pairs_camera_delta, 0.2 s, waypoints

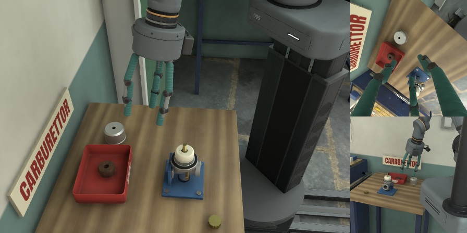R -64 -13 745, -18 86 48, 24 -44 87, 72. Base. Camera 619, 0 -73 -68

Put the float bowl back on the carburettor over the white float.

position x=-18 y=-2 z=+32 rotation rx=+6.0 ry=+2.0 rz=-2.2 | base forward=+0 left=+0 turn_left=+0.0
